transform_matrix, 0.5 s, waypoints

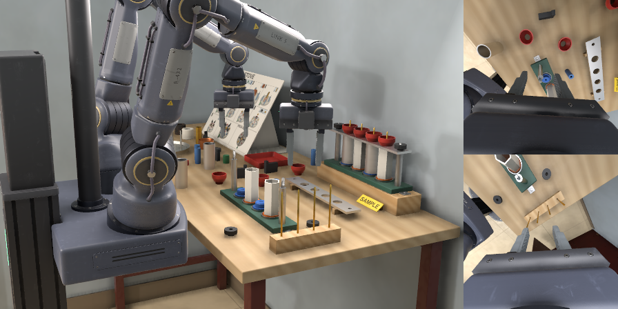R 391 -270 207, 0 0 -100, 88 -48 0, 49. L 413 158 176, 0 -1 -100, 88 -48 1, 55. Base. Camera -245 -1334 549, 39 89 -26, 92 -40 0
right matrix: 0.482 0.876 0.002 0.391 0.876 -0.482 0.005 -0.270 0.005 -0.001 -1.000 0.207; gripper: 0.049
left matrix: 0.480 0.877 0.003 0.413 0.877 -0.480 -0.007 0.158 -0.005 0.006 -1.000 0.176; gripper: 0.055
base: 0.000 0.000 0.000

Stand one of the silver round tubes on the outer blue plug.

right matrix: 0.482 0.876 0.001 0.391 0.876 -0.482 0.003 -0.269 0.004 0.000 -1.000 0.207
left matrix: 0.480 0.877 0.004 0.430 0.877 -0.480 -0.001 0.357 0.001 0.004 -1.000 0.142
